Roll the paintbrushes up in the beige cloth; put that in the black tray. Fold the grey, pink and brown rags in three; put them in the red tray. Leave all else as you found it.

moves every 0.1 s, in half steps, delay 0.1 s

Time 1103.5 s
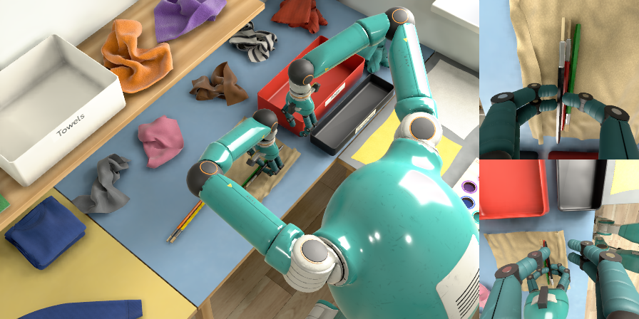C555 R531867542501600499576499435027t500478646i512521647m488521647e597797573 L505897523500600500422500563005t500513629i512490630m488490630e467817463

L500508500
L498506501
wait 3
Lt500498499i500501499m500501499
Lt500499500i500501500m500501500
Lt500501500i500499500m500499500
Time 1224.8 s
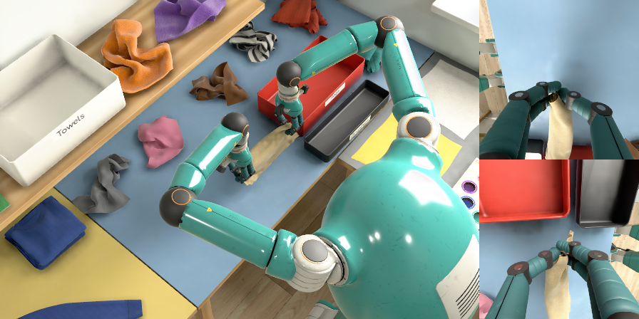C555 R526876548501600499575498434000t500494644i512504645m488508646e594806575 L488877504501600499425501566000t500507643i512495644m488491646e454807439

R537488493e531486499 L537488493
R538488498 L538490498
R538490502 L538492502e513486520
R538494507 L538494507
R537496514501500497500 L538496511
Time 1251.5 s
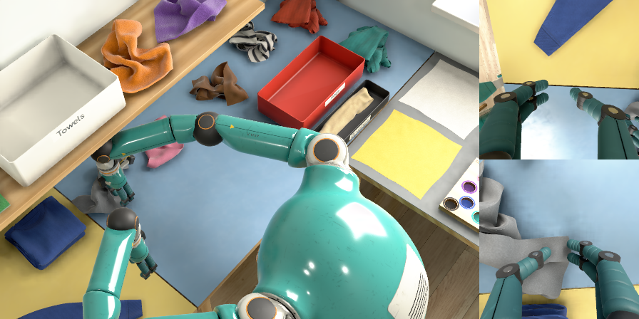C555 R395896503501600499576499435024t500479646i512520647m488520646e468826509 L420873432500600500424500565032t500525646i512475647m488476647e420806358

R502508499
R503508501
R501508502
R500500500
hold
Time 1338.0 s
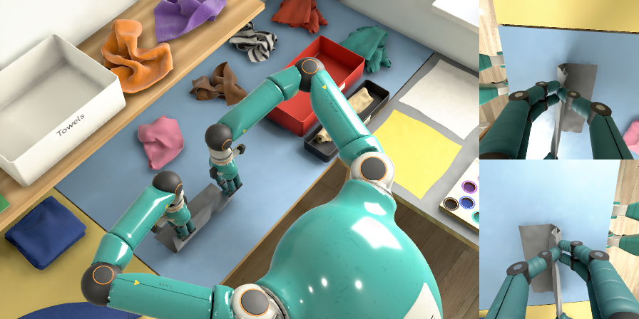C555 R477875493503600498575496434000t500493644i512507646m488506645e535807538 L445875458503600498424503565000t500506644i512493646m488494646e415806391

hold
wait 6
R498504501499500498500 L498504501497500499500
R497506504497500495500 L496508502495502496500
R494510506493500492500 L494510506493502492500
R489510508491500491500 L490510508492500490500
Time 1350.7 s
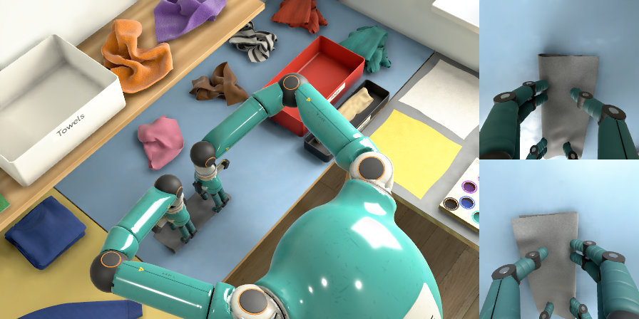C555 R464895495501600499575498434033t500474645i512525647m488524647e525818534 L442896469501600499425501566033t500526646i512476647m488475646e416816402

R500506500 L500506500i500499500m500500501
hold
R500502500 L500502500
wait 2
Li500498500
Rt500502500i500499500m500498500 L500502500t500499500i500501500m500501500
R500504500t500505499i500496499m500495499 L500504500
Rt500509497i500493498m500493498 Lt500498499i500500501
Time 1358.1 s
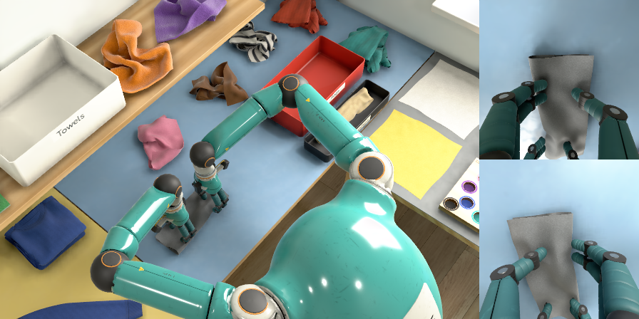C555 R464896496501600499575498434038t500472645i512527647m488527647e525818534 L441896469501600499425501566038t500528646i512473647m488473647e416816403

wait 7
R501502502 L500502500
R501504502 L500504500
R500506500 L500508500
R500506500 L500508500
R502508499 L500510500
R502508499 L501510497
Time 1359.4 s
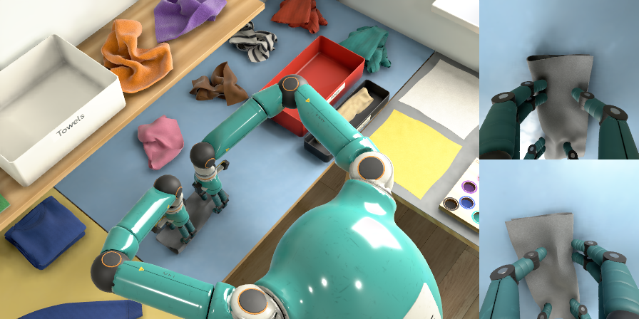C555 R464897496501600499575499434038t500472645i512527647m488527647e525819534 L441897470501600499425501566037t500528646i512474647m488474646e416817403

R500500500 L500500500i500499500
Lm500497500
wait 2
Lm500498501
hold
Lt500500499m500497501
R500502500 L501502497
R500504500 L501504497m500497501
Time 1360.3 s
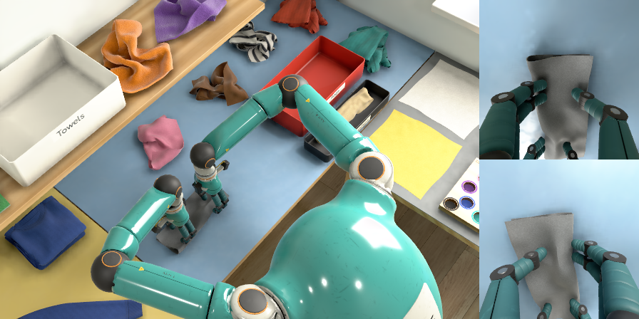C555 R464897496501600499575498434038t500472645i512527647m488527647e525819534 L441897470501600499425502566037t500528645i512473646m488473646e416817403

R502506499 L499506498
R502506499t500499501
L500506500
R500508500 L499508498
Lt500500501
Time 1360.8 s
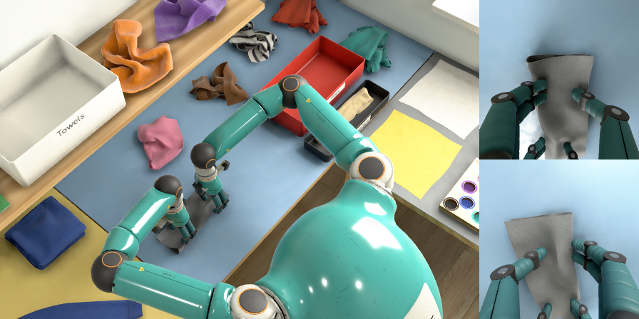C555 R464897496500600499575499434037t500473646i512527647m488527647e525819534 L441897469501600499425501566037t500528645i512474646m488474646e416817403

hold
Li500499501
Rt500498501
Lm500496502
Lt500501500
Rt500497500 Li500498500
L499508498m500496501
hold
Li500498501
Rt500499501i500498500m500498500 Lt500500501i500500501m500498501
Rt500501500i500497499m500498499 Lt500497500i500501500m500502500
Rt500499501i500498500m500499500 Lt500493499i500504499m500506499
Rt500500501i500499500m500499500 L499508498497500499500t500489497i500508498m500509498
Rt500504499i500496499m500496499 Lt500490497m500508498
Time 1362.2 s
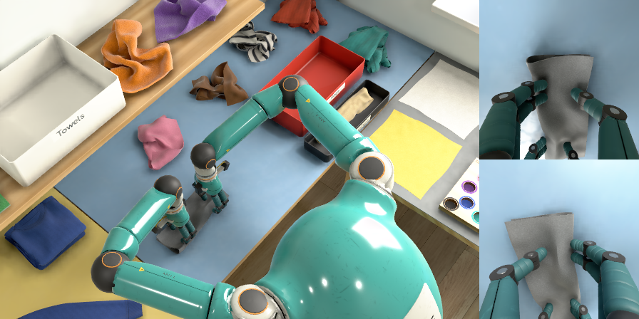C555 R464897496500600499575499434035t500473645i512525647m488526647e525819534 L441897469501600499425502566031t500524645i512475646m488477646e416818403

Rt500510498i500492498m500491498 Lt500492498i500507499m500507499
R502506499t500513496i500490497m500490497
Rt500511497i500492498m500492498 L498506501t500498500
R502506499t500508498i500493499m500493499 Lt500500501i500501501
R500504500499500498500t500505499i500495499m500494499 L498506501t500502501m500500501
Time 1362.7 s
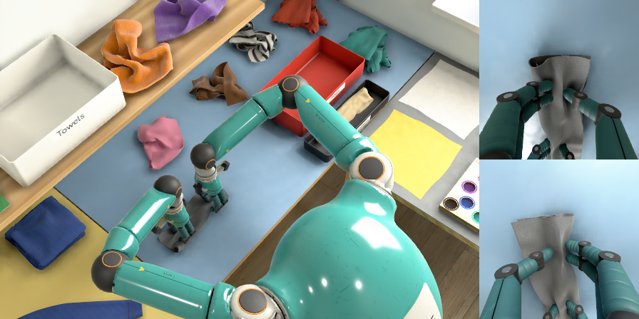C555 R464898496501600499575499434014t500485642i512515644m488516644e525820534 L441898469502600498425503566015t500515643i512482645m488484645e416818403

R500506500t500504500i500495500 L500508500
Rm500496500 Lt500499500i500502500m500502500
R500506500499500498500t500503500m500496500 L498508501i500502500
Rt500504499i500496499 L498508501499500498500t500495499i500505499m500505499
Rt500504499m500496499 Lt500493498i500507498m500507498
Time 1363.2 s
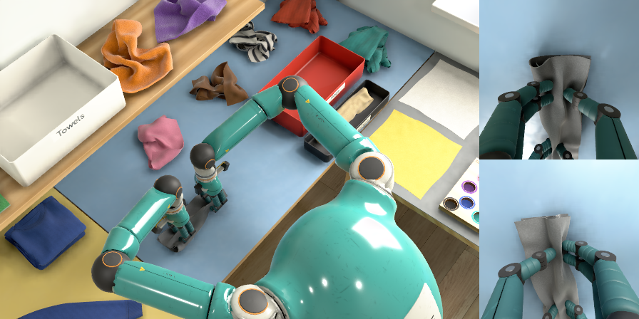C555 R464898496502600498575498434008t500487642i512512645m488513645e524820534 L442898469502600498425503566013t500515643i512483645m488485645e416818403

Rt500505499i500495499m500495499 Lt500492497i500507498m500507498
Li500506499
Rt500506499i500494499m500494499 Lt500495499i500505499m500505499
Ri500494498m500494498 L498506501
R499506503499500498500t500507498 Li500504499m500505499
Ri500493498m500493498 L498508501t500496499
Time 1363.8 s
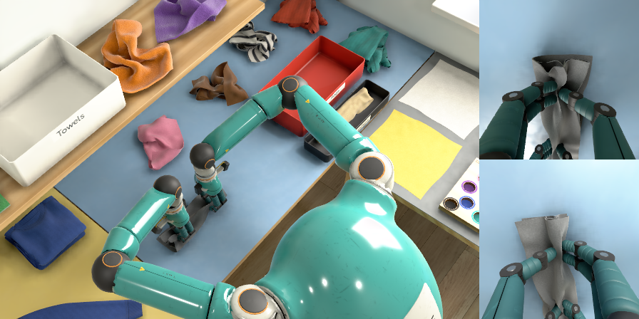C555 R464898496502600498575497434007t500488643i512511645m488512645e524820534 L442898469502600498425503566001t500508642i512489644m488490644e416818403

Rt500507498 Li500505499m500505499
R500508500 L497508499
L497508499499498498500t500495499m500505499
Rt500507497m500492497 Li500505499
Lt500495498m500506499
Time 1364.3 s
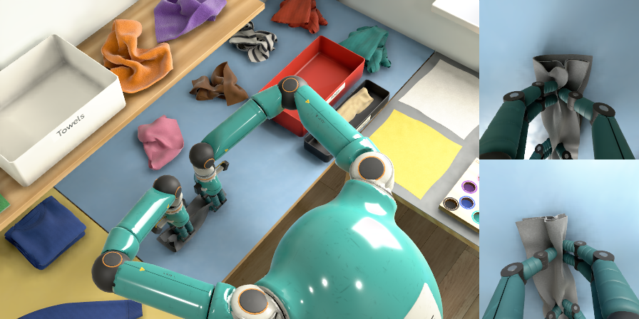C555 R464898496502600498575497434006t500488643i512511645m488512645e524820534 L442898469503600498424504565000t500508642i512490644m488491645e416818403

R501506502499498498500 Lt500495498i500506499m500506498
Lt500494498
L497508499i500506498m500507498
hold
R499508503 Li500507498
L497508499t500493497
Rt500507498
hold
hold
Ri500492498
Ri500492497
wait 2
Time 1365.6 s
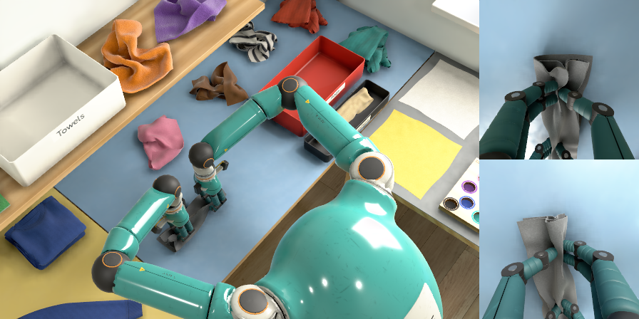C555 R464897496503600497576496435005t500489643i512511645m488512645e524820534 L442898469503600498424504565000t500508643i512490645m488492645e416818403

hold
R501504502 L496504500
R501502502 L496502500
R498496501 L496498502
R500492500 L498492501m500507497
R500488500t500507497 L498488501
R500486500500502500500t500508497 L498486501
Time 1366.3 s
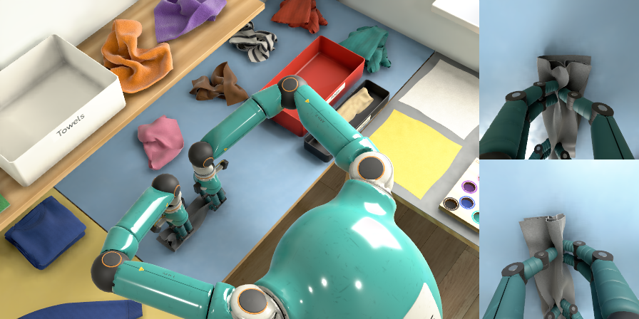C555 R464896496503600497576496435004t500489643i512510645m488511645e524819534 L441896469503600497424504565000t500507643i512491645m488492645e416817403

R498486501 L498486501500502500500
R498486501 L500486500i500506498
R498486501m500492497 L500488500
R500486500 L500488500m500507498
R500490500 L500490500
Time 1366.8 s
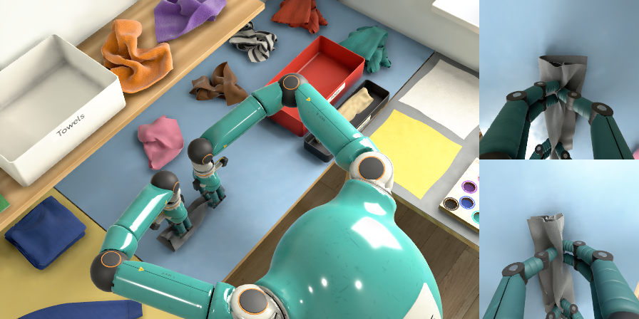C555 R464892496503600497575496434004t500489643i512510645m488511645e525817534 L441893469503600497425504566000t500507643i512492645m488493645e416816402

R500492500 L500494500t500493498
L498498501t500493497i500506498
Lm500507497
L501500502t500493497m500508497
Li500507497
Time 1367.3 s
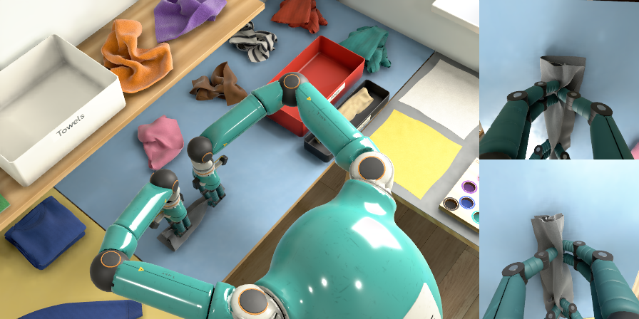C555 R464891496503600497575496434004t500489643i512510645m488511645e525817534 L441892470503600497425504566000t500506643i512492645m488493646e416815402

L500500500
Lt500492497
R500496500 L500496500
R500490500 L500490500
R498480501 L498480501
R498472501 L498472501m500509496
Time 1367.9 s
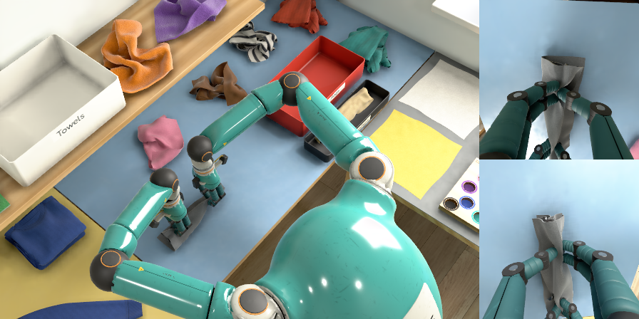C555 R464889496503600497575496434004t500489643i512510645m488511645e525815534 L441889470503600497425504566000t500506643i512492645m488493646e416814402

R496468502 L499468503i500508497
R496466502 L499466503
R496466502 L496466502499498503500t500492496
R498468501 L498466501
R498468501500498500500 L499466503500500500500
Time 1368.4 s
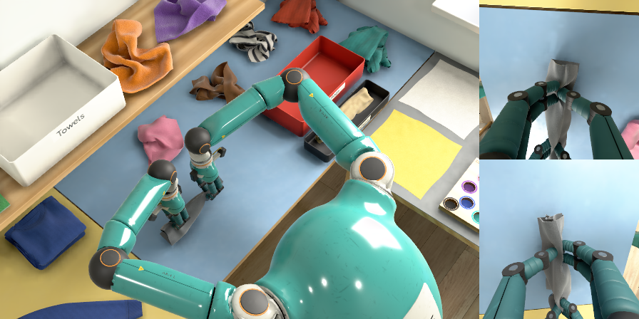C555 R463880496503600498575496434004t500489643i512510645m488511645e525811533 L440880470502600497424503565000t500506643i512493646m488493646e417810402

R496466502 L496466502
R497470504 L498470501
R498478501 L498478501
R498486501 L498486501
hold
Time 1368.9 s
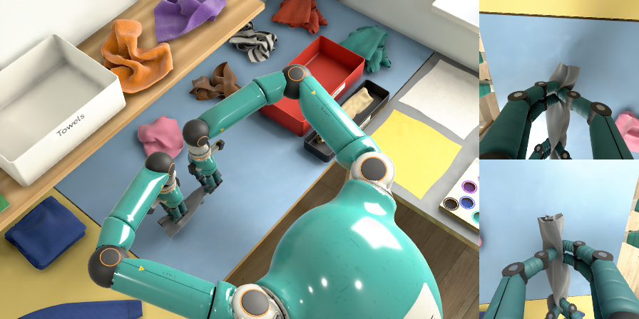C555 R462873497503600497576496435004t500489643i512510645m488511645e526808533 L440873471502600497424504565000t500506643i512493646m488493646e417807401

hold
hold
hold
R500500500501500502500
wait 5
R496500505 L496500505
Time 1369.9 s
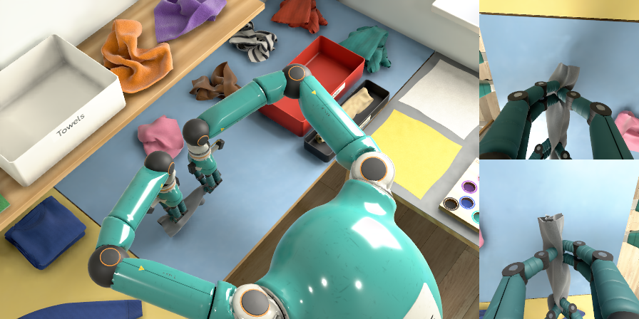C555 R462873497502600498576497435004t500489643i512510645m488511645e526808533 L440873471502600497424504565000t500506643i512493646m488493646e417807401

R492500507 L493500508
R492502507 L493502508
R492502507 L492502507
R491502509 L490502508
R492502507 L492504507
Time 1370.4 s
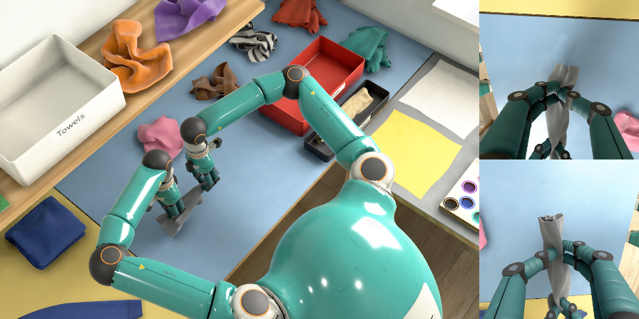C555 R460873499502600498576497435004t500489643i512510645m488511645e525808533 L438874473502600497424504565000t500506643i512493646m488493646e418807403

R494506506 L494506506
R496510502 L496508502502500499500
R500510500 L502510499
R503510496 L504510498e500496496
R504510495 L505510497
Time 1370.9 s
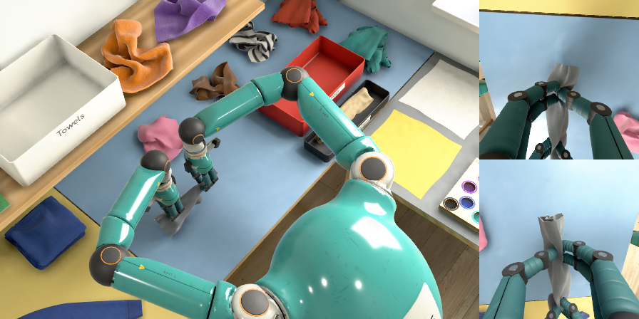C555 R460875499502600498576497435004t500489643i512510645m488511645e525810533 L437876473503600498424504565000t500506643i512493646m488493646e417808403

R506510494 L505510497
R505510497 L504512495
R505508497 L504510495
R505510497 L504508495
R504510495 L504508495
